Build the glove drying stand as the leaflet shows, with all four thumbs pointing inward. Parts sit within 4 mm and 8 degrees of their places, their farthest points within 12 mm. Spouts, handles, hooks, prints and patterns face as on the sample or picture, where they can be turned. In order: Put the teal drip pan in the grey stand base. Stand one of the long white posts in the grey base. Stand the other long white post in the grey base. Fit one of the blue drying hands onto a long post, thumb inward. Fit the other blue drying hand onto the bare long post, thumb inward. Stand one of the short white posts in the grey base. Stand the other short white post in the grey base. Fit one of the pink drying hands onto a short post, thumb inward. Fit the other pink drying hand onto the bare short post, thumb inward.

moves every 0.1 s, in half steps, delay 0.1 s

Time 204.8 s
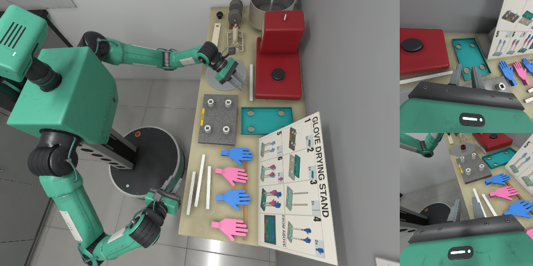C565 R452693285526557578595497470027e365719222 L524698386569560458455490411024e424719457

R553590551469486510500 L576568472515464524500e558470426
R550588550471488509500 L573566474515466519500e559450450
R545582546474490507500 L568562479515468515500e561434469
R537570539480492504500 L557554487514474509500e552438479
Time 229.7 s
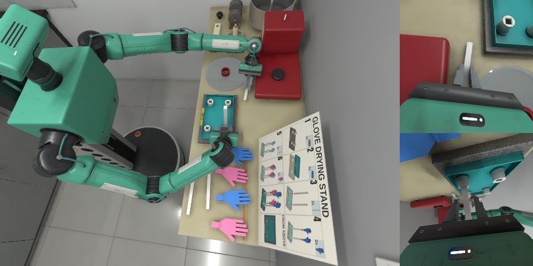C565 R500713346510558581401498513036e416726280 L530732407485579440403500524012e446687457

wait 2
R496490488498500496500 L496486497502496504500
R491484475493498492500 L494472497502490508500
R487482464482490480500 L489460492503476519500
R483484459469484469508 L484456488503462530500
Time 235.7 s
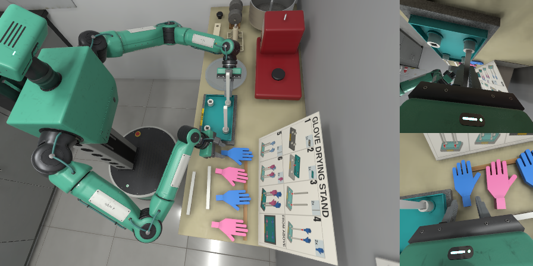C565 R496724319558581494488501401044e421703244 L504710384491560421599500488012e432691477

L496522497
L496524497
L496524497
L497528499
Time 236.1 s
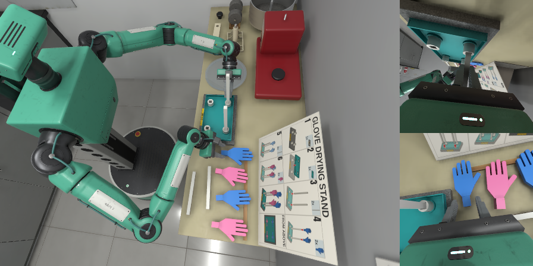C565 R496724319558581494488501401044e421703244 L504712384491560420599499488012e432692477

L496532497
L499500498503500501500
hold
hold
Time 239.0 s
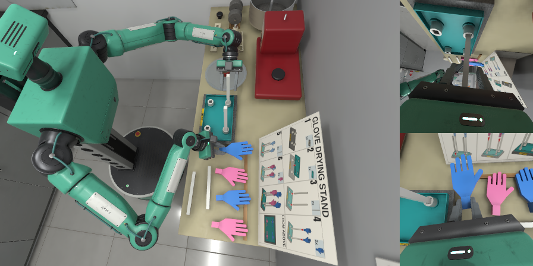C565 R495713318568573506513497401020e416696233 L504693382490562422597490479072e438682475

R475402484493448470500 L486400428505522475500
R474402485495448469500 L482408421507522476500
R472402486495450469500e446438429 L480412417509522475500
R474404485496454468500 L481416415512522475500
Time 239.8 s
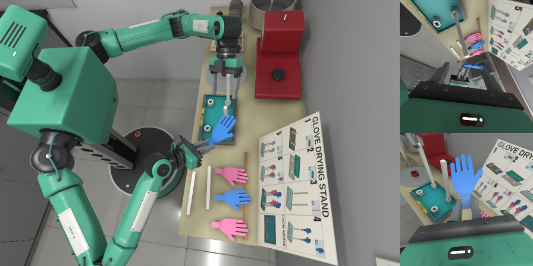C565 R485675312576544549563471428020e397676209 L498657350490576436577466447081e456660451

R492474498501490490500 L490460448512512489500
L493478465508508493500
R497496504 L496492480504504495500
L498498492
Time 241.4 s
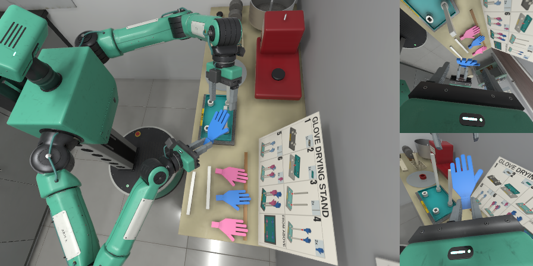C565 R483669311574538555567466433020e393674206 L496648337491583446568465435081e460648436

L494508494
L494520485
L494530476500502500500
L492532473
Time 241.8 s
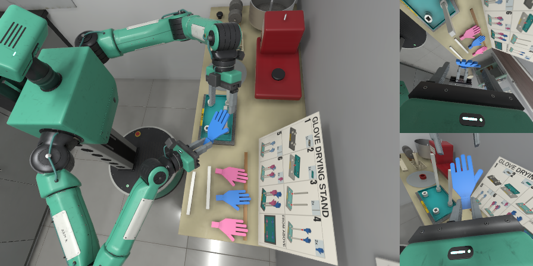C565 R483669311574538555567466433020e393674206 L496652334490583446568465435081e460649435

L492532477
L493528483
L495520491500500500500
L497512499
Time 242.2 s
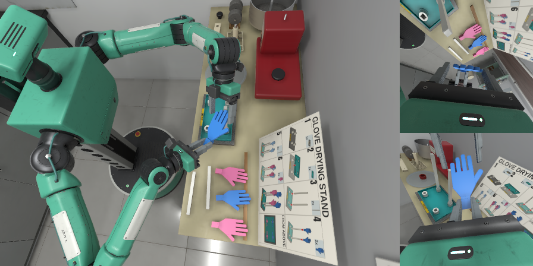C565 R483669311574538555567466433020e393674206 L495658329490583446567466435081e460653433

hold
L497500504
L497498504500500500460
L499498503500500500460
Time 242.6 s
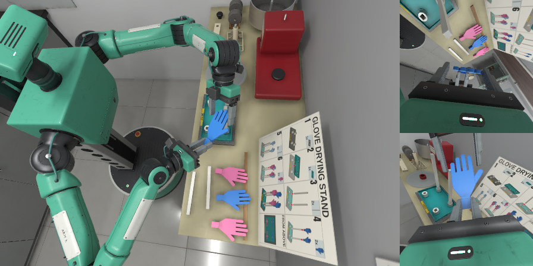C565 R483669311574538555567466433020e393674206 L495660329490584446567466434081e460654432

L498498501500500500460
L496498502500500500460
L496498502500500500490
L496498502500500500490
L498498501500500500490
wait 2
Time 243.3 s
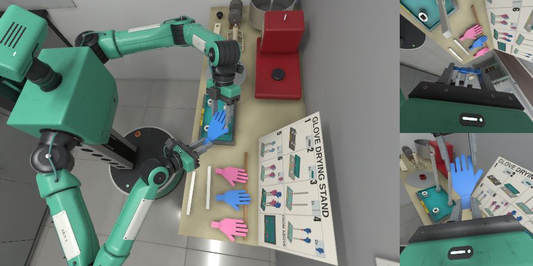C565 R483669311574538555567467433020e393674206 L495660329490584446567466434058e460653432

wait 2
R497498504500498500527
hold
R499498503
L497498504
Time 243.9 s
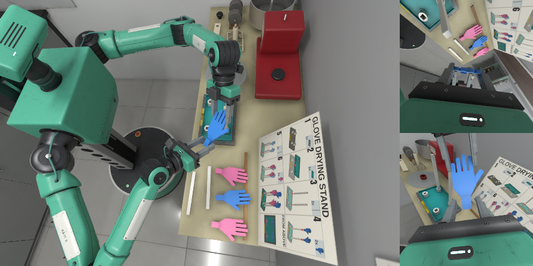C565 R483669311574538556567467434047e393674206 L495660329490584446567466434058e460653432

R494496497498502501500 L503498510499502498500
R484494488 L510496519501502497500
R480508472499508507500 L513486536505508488500
R483532452499518519500 L513474557509520475500
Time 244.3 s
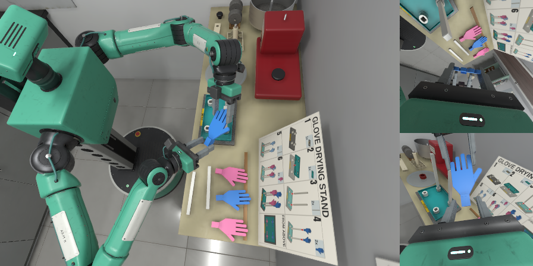C565 R482669310574538555567467433047e392673206 L496660331490584447566466434058e460653433

R492556439499528528500e469492485 L511460576514528463500
R502576433500536534500e479498491 L508452587519532456500e488464545
R509590432501542536500e493508499 L504448591523534454500
R511592433502544533500 L504450591526534452500
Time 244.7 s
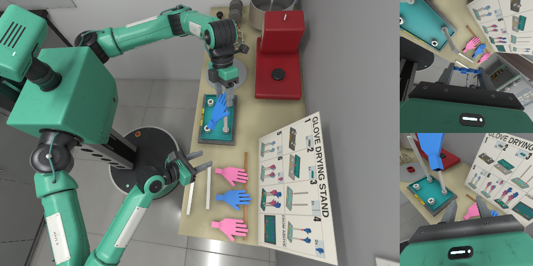C565 R481680297575552541558479421047e385671203 L499652345503590456543459419058e458646442

R512592434504546532496 L507450592529532453500
R510594435504546532500 L509452593532528453500
R511592437505546529500 L511458592533526455500
R512586439505544527500 L514466588534522459500
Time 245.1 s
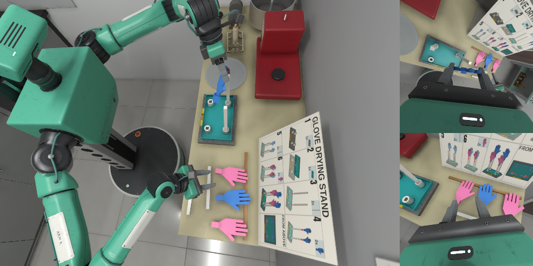C565 R484701282569570518532493405043e385675203 L501642365528592472508469405058e454637454

R511578449503538523500 L515478578533518464500
R511566462502530517500 L515492562528514471500
R511550478501520511500e515516510 L512504543521508480500
R508532489 L506514524512504489500
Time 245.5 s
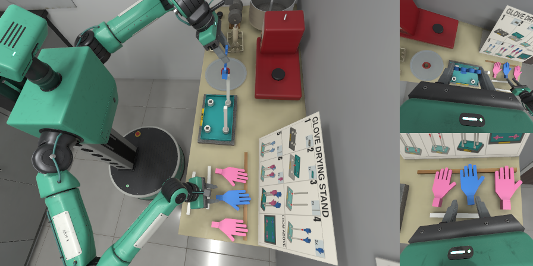C565 R487719271559580503505500400043e387681206 L504637381549586488489493401058e448633465

R505516497498502501500 L501514511
L497506504502500499500
hold
hold
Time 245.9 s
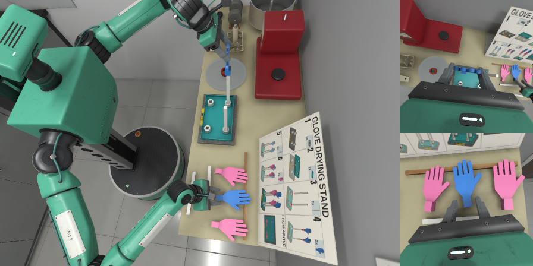C565 R488724270557582500500500400043e388682207 L505640384554584493487500401058e447633467

L498498501
hold
R498498501
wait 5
R499496498
hold
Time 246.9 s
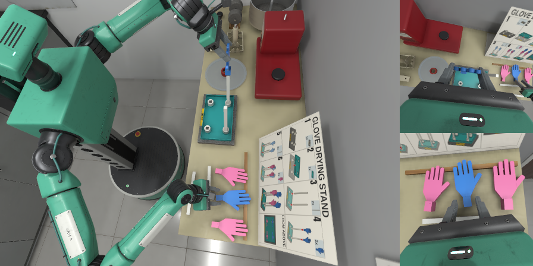C565 R488724270558582500501500400043e388682207 L505640384554584493487500401058e447633467

R498498501
hold
hold
L498502501
L498506501
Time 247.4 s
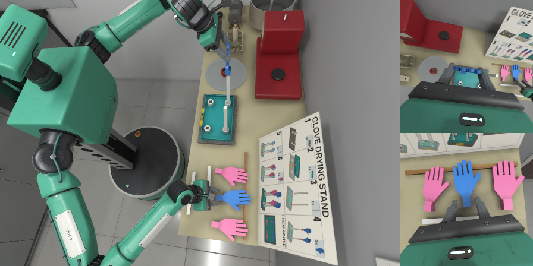C565 R488724269558582500501500400043e388682207 L505640384554584493487500401058e447633467

L498506501
L498506501
L498506501
L498506501
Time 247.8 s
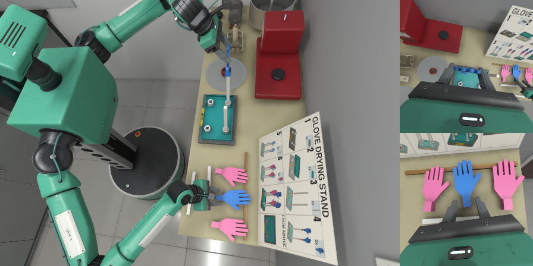C565 R488724269558582500501500400043e388682207 L505642384554584493487500401058e447634467

L498508501498500501500
L498510501
L498510501
L498510501
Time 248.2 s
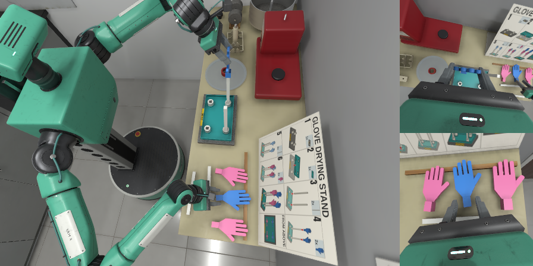C565 R488724269558582500501500400043e388682207 L505644384553584492487499401058e447635468

L498514501
L498516501500500500500
L498518501
L498520501
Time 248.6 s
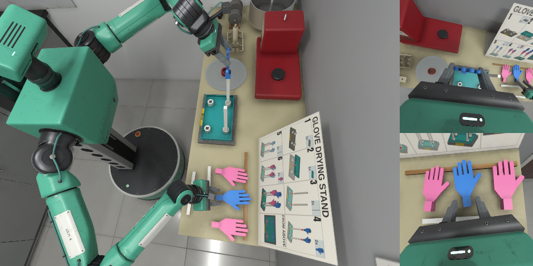C565 R488724269558582500501500400043e388682207 L505645384554584492487499401058e447636468

L500520500
L499520498
L497520499
L498520501
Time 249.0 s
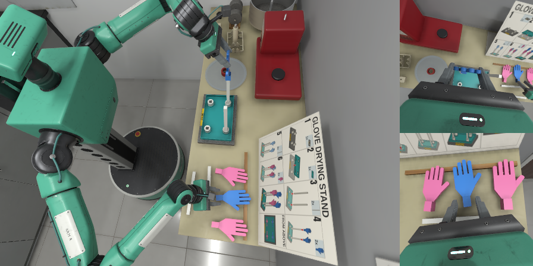C565 R488724269558582500501500400043e388682207 L505648383554584492487499401058e447638468

L498520501
L498520501
L500524500
L501500502500500500500
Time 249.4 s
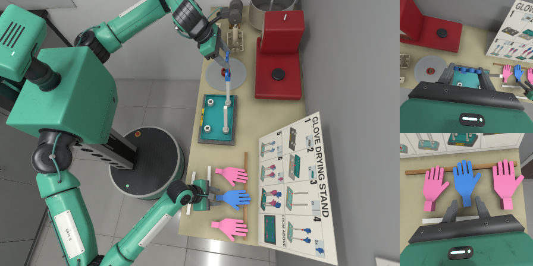C565 R488723269558582500501500400043e388682207 L505649383555583492487499401058e447639469

L503500501499500503500
hold
L496500500500500500500
hold
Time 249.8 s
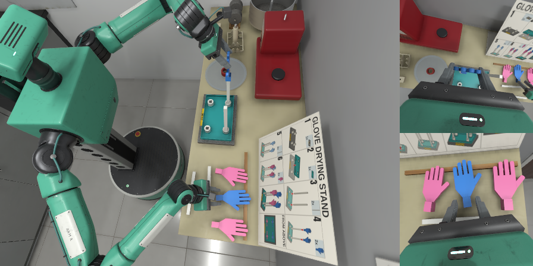C565 R488724269558582500501500400043e388682207 L505649383554584492487499401058e447638468

L496500502
R498500501 L499500503501500502523
R501510502
R504520503
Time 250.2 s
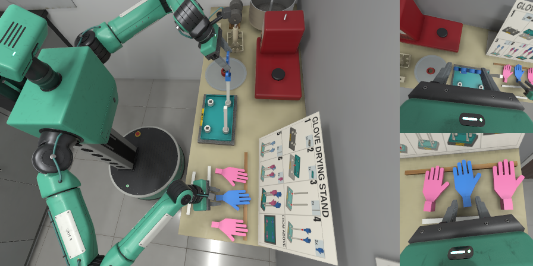C565 R488724269558582500501500400043e388682207 L505649384554584492487499401080e447638468

R505526502502502499500
R505524502
R501518502
R498512501
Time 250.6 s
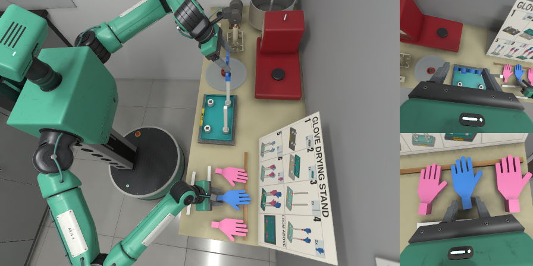C565 R490730270558582500500501400043e388685208 L505649384554584492487499401081e447638468

R498506501
hold
hold
R498498501500500500460
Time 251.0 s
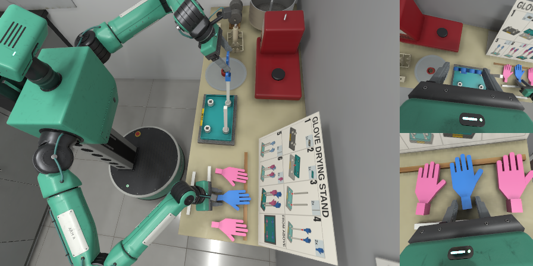C565 R490731270558582500500501400043e388685208 L505649384554584492487499401081e447638468

R498498501500500500460
R498498501500500500463
hold
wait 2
R497486504500498500500 L491490500
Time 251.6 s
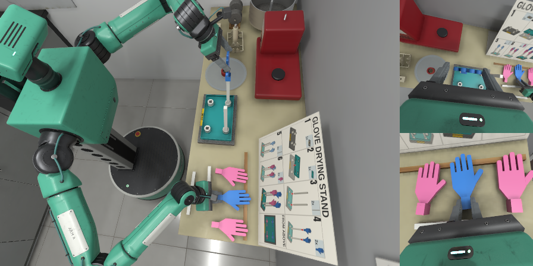C565 R490731270558582501500501400020e388685208 L505649384554584492487499401081e447638468

R498472508501492502500 L481480499497502499500
R495456521507482505500 L463468490495512498500
R493448533513468507500 L447464481493522495500
R493444545517456507500 L436470466488534491500
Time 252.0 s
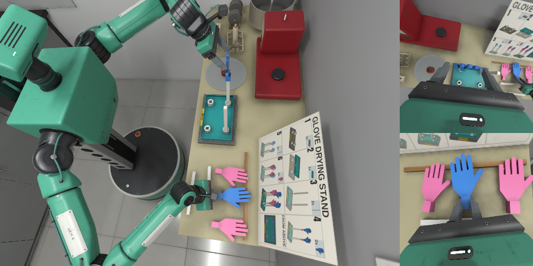C565 R489726272556583506506503400020e388683207 L501645382554584489484497401081e447637469

R493444554520448507500 L432480455483544486500
R493444558523446506500 L436490446482548483500
R492446561524444503500 L441496441480548479500
R491450559525444500500 L442498438480548476500
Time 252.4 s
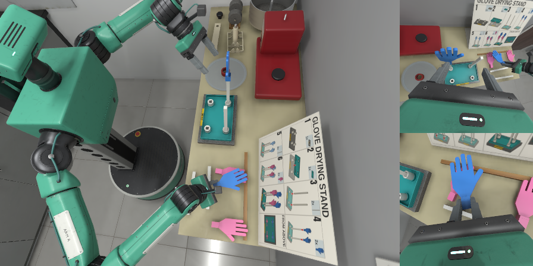C565 R488714282544582536541518410020e390679207 L488640373555576464455491411081e444641474

R490448558528446496500 L442498438481548474500
R490448558528446494500 L446496443482542471500
R490450558530446493500 L451496447483538473500
R490448558531448490500 L459500454486530478500
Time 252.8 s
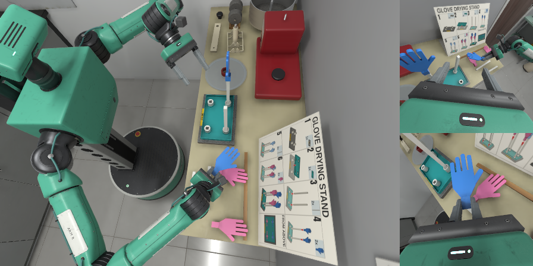C565 R486702296521569569576532444020e398683212 L475640358551556435424494435081e443652476

R490448558533450489500 L468502463490522481500e502526495
R490448558535452488500 L481502474493514488500e502514495
R489446556536454487500 L493504483496508493500
R490446553540456485500 L497502490
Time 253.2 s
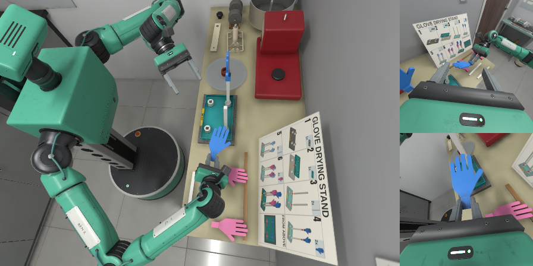C565 R485693307500551586591535479020e405687218 L470641351547546425415499447081e444656476

R490446553541456487500
R492446552543458486500 L498498501
R492444552545462487500
R492446548543466488500
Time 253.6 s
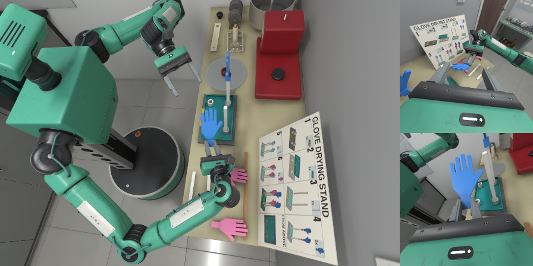C565 R483681318474525593595525520020e416694231 L470641350546545424414500448081e444656475

R493450542540472490500
R494458535536478492500
R495468528529482495500
R496476518520488498500
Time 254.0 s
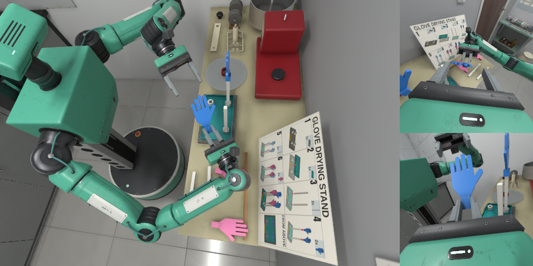C565 R482670328453497588588505547020e425700249 L470641350546545424414500448081e444656475

R497484511511494499500
R496492505506498499500
hold
hold
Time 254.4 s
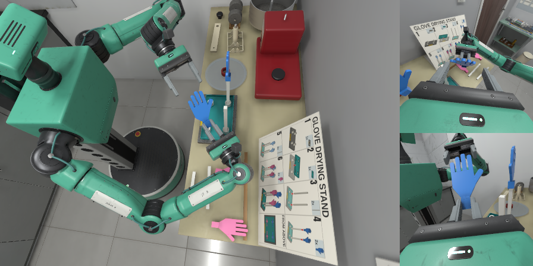C565 R482668330450491586586501551020e426701251 L470641350546545424414500448081e444656475

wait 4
L496500497
hold
hold
L497498499
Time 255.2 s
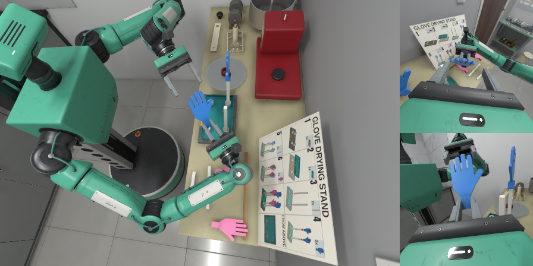C565 R482668330450491586586501551020e426701251 L470641350546545424414500448081e444656475

hold
L499498498
L505502488
L511508478
L519516467498500501500
L523518463
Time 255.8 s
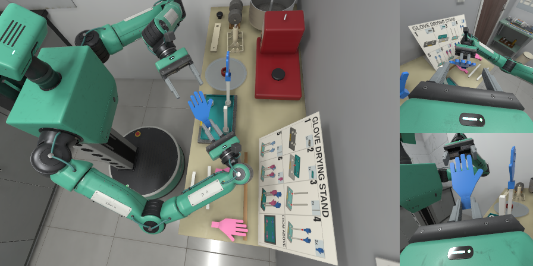C565 R482668330450491586586501551020e426701251 L472643346546545423414500448081e446658471

L519518467
L513514477501500502500
L505510488
hold
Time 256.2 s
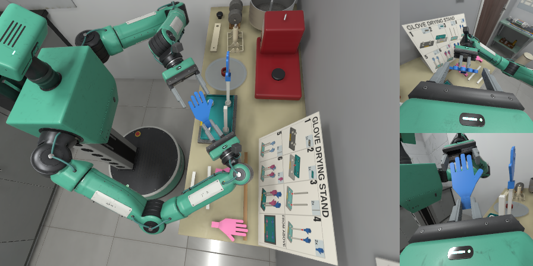C565 R482668329450491586586501551020e426701251 L476647340545546423414498448081e449660466

L496502500
hold
L498500501499500498460
L498498501499500498460
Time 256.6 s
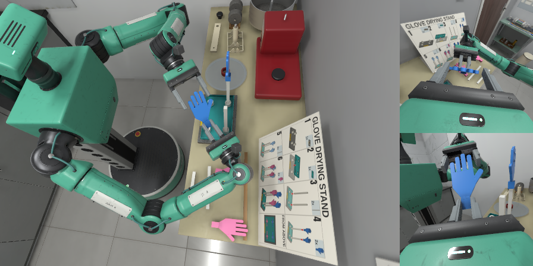C565 R482668330450491586586501551020e426701251 L476647340545545423414498448079e449661466

L498498501500500500460
L497498499500500500490
L497498499500500500490
L497498499500500500490
hold
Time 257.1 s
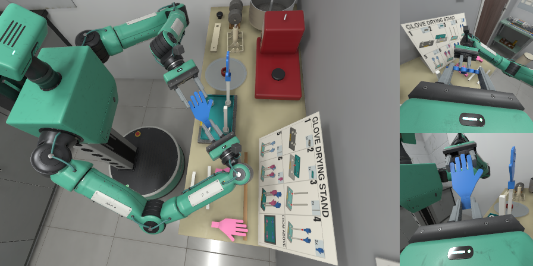C565 R482668329450491586586501551020e426701251 L476647340546545423414499448058e449661466

hold
hold
hold
R498500501499500498527
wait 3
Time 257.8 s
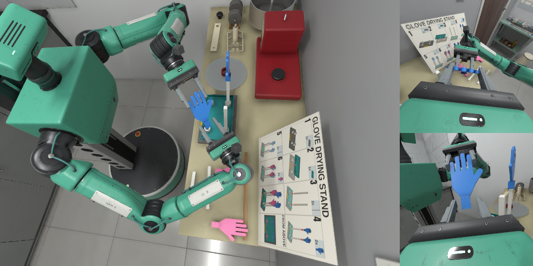C565 R482668330449491586586501551047e426701252 L476647340545545423414499448058e449661466

R499498494 L495494507
R503502480498500501500 L491488516501498502500
R501516463488504499500 L494482523503490510500
R493534445476510497500 L507480526503478519500
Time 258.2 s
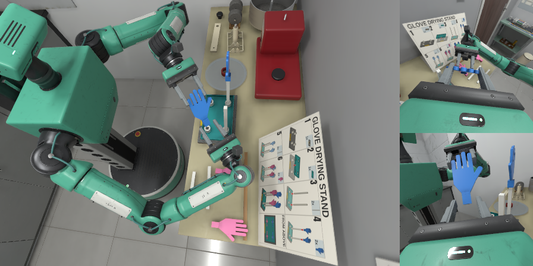C565 R483669327450492586586502551047e426701251 L475646342546546424415497447058e448660467

R478552434466514496500 L526480518508464527500e516454475
R466566429459518495500 L543484508514454534500
R460574431455522493500 L554482503518448533500
R459576433452522492500 L557480501521446530500
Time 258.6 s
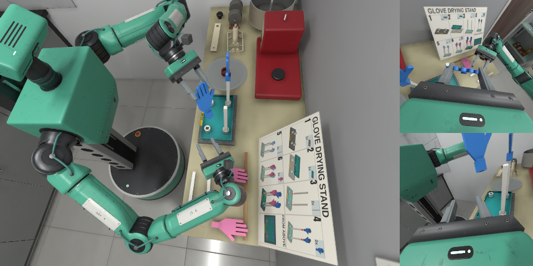C565 R478681313461518590592511538047e417698236 L482642345553562442435485425058e451651462

R457578437452522492488 L556480502523446526500
R459578436454524491500 L555480504523450522500
R460578435455524488500 L549482506523456517500
R460576435455526488500 L537490505520464512500
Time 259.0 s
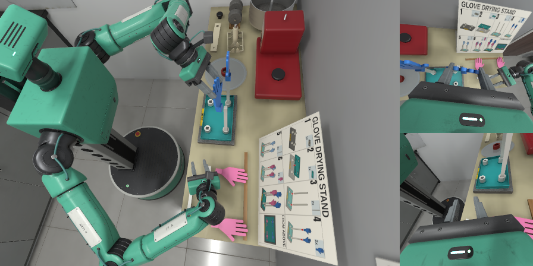C565 R468701297481554582598514513035e396692215 L496638346555581479474492404058e457632441

R460572435457526487500 L525500505515474506500
R461570437460526485500 L515508506510486501500
R467564447466524487500 L506510503505494502500
R475556461474520489500
